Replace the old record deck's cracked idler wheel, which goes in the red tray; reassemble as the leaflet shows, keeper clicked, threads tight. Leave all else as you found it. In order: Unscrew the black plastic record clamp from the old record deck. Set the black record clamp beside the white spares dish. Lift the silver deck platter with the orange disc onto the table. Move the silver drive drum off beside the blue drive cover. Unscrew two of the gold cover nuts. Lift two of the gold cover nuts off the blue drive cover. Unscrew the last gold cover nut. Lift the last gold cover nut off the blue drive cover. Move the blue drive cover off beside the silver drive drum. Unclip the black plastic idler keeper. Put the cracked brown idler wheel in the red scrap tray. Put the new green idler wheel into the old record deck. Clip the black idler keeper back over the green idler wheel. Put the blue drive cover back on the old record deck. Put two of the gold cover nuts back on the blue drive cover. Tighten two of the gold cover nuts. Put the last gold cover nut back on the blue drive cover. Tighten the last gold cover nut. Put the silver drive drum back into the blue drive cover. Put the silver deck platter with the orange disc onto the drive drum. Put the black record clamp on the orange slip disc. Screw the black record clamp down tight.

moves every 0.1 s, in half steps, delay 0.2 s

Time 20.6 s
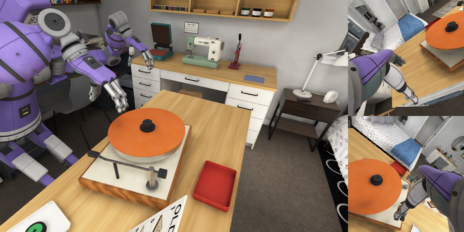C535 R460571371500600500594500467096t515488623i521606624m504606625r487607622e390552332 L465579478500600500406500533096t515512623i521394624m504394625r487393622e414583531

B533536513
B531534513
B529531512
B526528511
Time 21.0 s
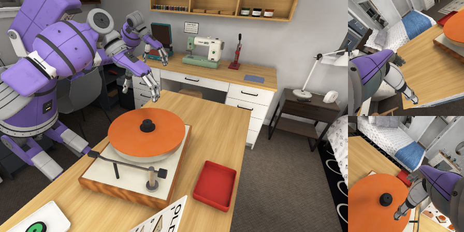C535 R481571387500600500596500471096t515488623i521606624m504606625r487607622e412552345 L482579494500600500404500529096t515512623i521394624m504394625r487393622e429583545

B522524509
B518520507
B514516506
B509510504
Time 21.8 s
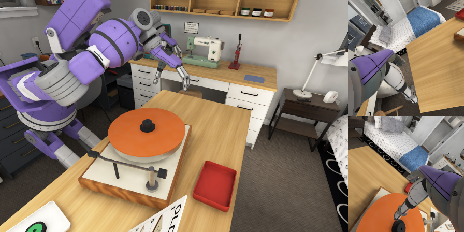C535 R501571404500600500597500475096t515488623i521606624m504606625r487607622e432552357 L498579510500600500403500525096t515512623i521394624m504394625r487393622e441583557

hold
hold
hold
hold
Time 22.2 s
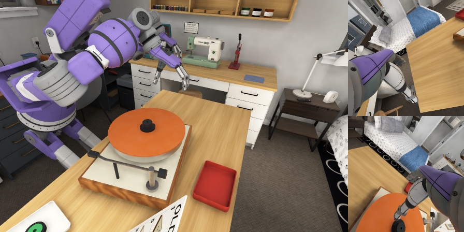C535 R501571403500600500597500475096t515488623i521606624m504606625r487607622e431552357 L497579510500600500403500525096t515512623i521394624m504394625r487393622e441583557

hold
R500502504504502500500
R497506512510502502500
R497510518516504502500e496502494
R495512524523506503500e493500491
R492512531528508505500e495504491
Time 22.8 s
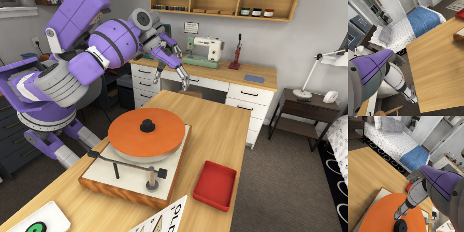C535 R501572405499600505597502474096t515488623i521606624m504606625r487607622e431553357 L497579510500600500403500525096t515512623i521394624m504394625r487393622e441583557

R489516539536512508500e495504491
R486516544541514510500e494506489
R482512549549518513500e494512487
R478512554553522519500e493510486
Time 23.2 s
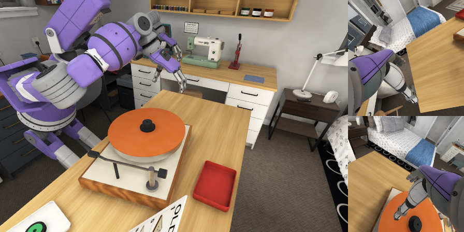C535 R499575414496596528594513468096t515488623i521606624m504606625r487607622e430554355 L497579510500600500403500525096t515512623i521394624m504394625r487393622e441583557

R475508557557526523500e493510486
R472502558563528530500e490510483
R470496559567532538500e490512483
R469488556569538547500e490514483
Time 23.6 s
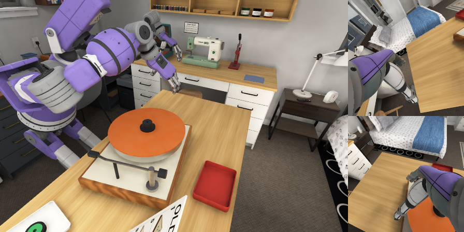C535 R494576427491576564584540463096t515488623i521606624m504606625r487607622e429556352 L497579510500600500403500525096t515512623i521394624m504394625r487393622e441583557

R469480554573540555500e488514482
R472468549578544564500e485514479
R475456542582546574500e483514478
R482440534588548585500e478514474
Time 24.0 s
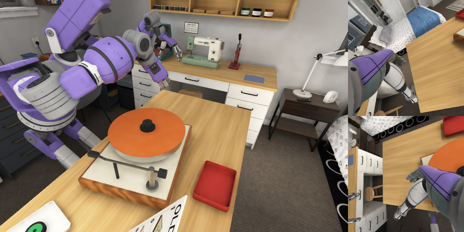C535 R487571440495530595552582476096t515488623i521606624m504606625r487607622e426559348 L497579510500600500403500525096t515512623i521394624m504394625r487393622e441583557

R493422519592548593500e479514477
R507406499595544595500e476512475
R522400477598542589500e476516475
R537392452601542586500e472514474
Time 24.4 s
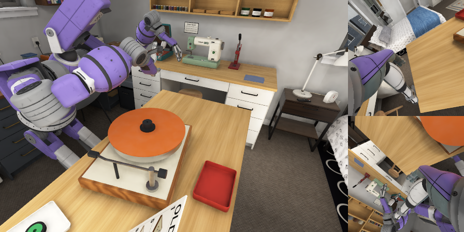C535 R486554446530474592491595530096t515488623i521606624m504606625r487607622e421561343 L497579510500600500403500525096t515512623i521394624m504394625r487393622e441584557

R544400429599540581500e471510475
R552416409595540575500e472508478
R554434392594542572500
R551462380589542573500
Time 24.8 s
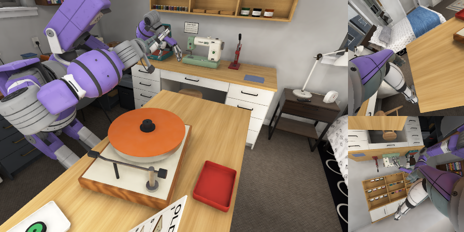C535 R495532433577456546466533588096t515488623i521606624m504606625r487607622e416562338 L497579510500600500403500525096t515512623i521394624m504394625r487393622e441583557

R541492383580540569500e470508479
R530518383577542572500e473508482
R517544395570540572500e473510482
R501562408564536571500e474506485
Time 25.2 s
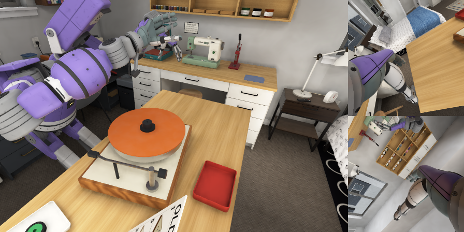C535 R507528407600492499498461592096t515488623i521606624m504606625r487607622e409563333 L497579510500600500403500525096t515512623i521394624m504394625r487393622e441583557

R485576420558534569500
R469582433552534569500
R456586448547530566500
R444582458540528566500e478500491
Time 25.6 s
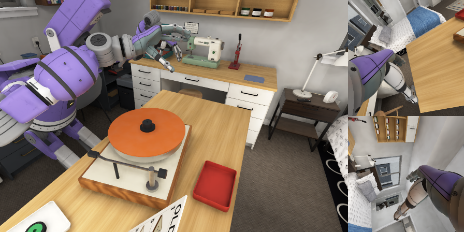C535 R505544387586548483547436561096t515488623i521606624m504606625r487607622e403564330 L497579510500600500403500525096t515512623i521394624m504394625r487393622e441583557

R437576470534524561500e481502493
R429572478528522559500e481502493
R429560484522520552500e483502493
R430552487517516548500
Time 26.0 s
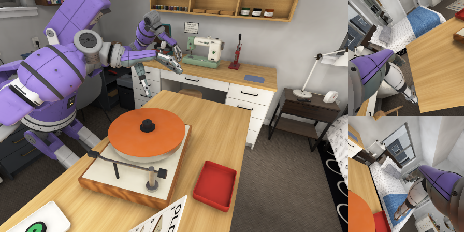C535 R491563379551585489583454531096t515488623i521606624m504606625r487607622e398565328 L497579510500600500403500525096t515512623i521394624m504394625r487393622e441583557

R433544490514514545500
R440532493509512536500
R448526496507510531500
R457518495505506526500
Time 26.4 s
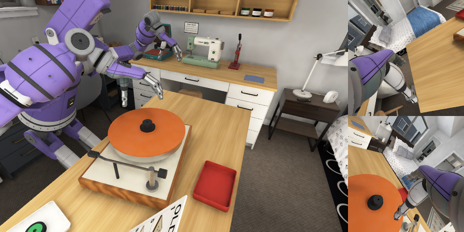C535 R475575377518598497597482516096t515488623i521606624m504606625r487607622e394565327 L497579510500600500403500525096t515512623i521394624m504394625r487393622e441583557

R467514497503504519500
R479508498504504512500
R489504500501502507500
hold
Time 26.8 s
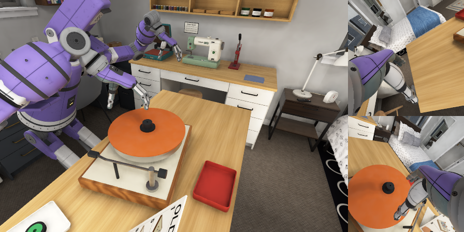C535 R465579376502600500599498510096t515488623i521606624m504606625r487607622e393565326 L497579510500600500403500525096t515512623i521394624m504394625r487393622e441583557

R500500500
hold
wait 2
Ri499500500m500487500r500495501
Ri496500500m500461491r500472499
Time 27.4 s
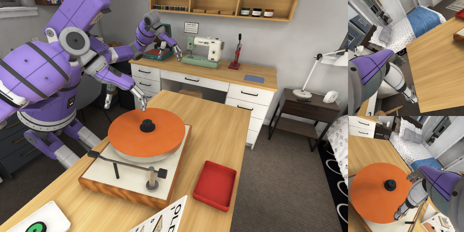C535 R465579376500600500599500510096t515488623i521606624m504606625r487607622e393565326 L497579510500600500403500525096t515512623i521394624m504394625r487393622e441583557

Ri495500500m501444468r501440477
Ri496500500m502455454r502442452
Rm502478461r505468448
Rr502493468
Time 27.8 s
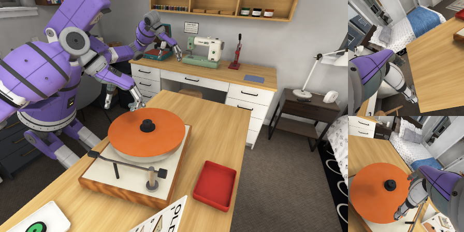C535 R465579376500600500599500510074t515488623i516605624m505549595r488547598e393565326 L497579510500600500403500525096t515512623i521394624m504394625r487393622e441583557

Rr500499491
Rm500500498r500500497
R502502501500496500500t500504501i499491501 L497502490500502500500
R507508505500488500500t500510501i499485501 L495508465500508500500e506494496
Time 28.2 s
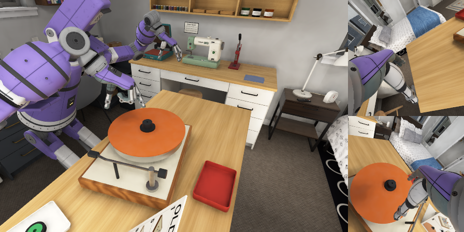C535 R465579376500600500599500510072t515488623i516605624m506543575r490539568e393565326 L497579510500600500403500525096t515512623i521394624m504394625r487393622e441583557

R513514510500480500500t500511501i500485501 L491514436500516500500e512492492
R518520514500472500500t500513500i500487500 L486518412500522500500e525494482
R522524515500464500500t500512500i500494500 L484522401500526500500e539504466
R526526517502460501500t500512500i500494500 L484522396500528500500
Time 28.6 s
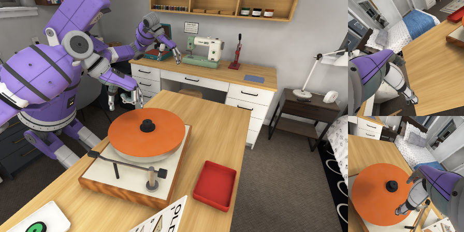C535 R467581378500600500597500524050t515500624i515587625m506544574r490540566e394566326 L495581498500600500406500535096t515512623i521394624m504394625r487393622e444582555

R526526517502460501500t500511500i501489500m500500499 L484522396498526499500
R525528519500460500500t499500500i500499500m500499500 L484524396497526501500
R525526519501460498500t500502500i500497500m500499500 L482522396499526502500
R525526519501460498500t500499500i499503500m500500501 L483522394500526500500
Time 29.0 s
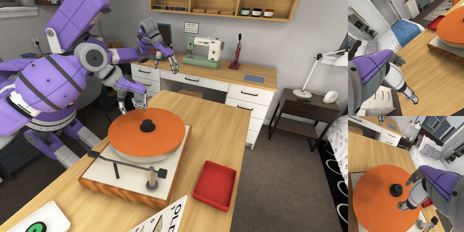C535 R472587382499600500586501551033t515512624i516578625m506544574r490540566e399570328 L492586476500600500415500553096t515512623i521394624m504394625r487393622e455586544

R526526517500462500500t500501500 L484522396498526499500
R523526518500462500500i500502500m500501500 L484524396498528499500
R520524515500466500500 L486522406500524500500
R517518511500474500500 L487516421500520500500
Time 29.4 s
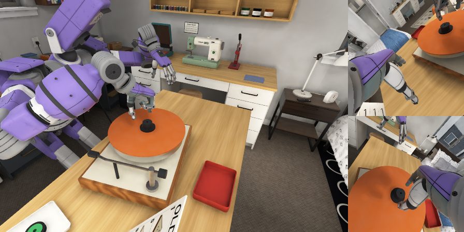C535 R478593386500600500567500574035t515512624i515581625m506544575r490540566e406574330 L488591453500600500427500569096t515512623i521394624m504394625r487393622e464589528

R511510509500484500500 L490510444498514499500
L496506477498506499500
R499502502500498500500 L498502495
hold
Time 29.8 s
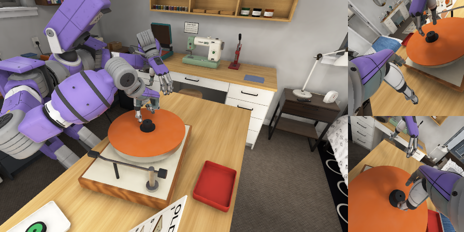C535 R480595387499600500557500582036t515512624i515581625m506544574r490540566e410575333 L486594441500600500435500576096t515512623i521394624m504394625r487393622e468591519

hold
hold
R500516500
R501534498
R501538498
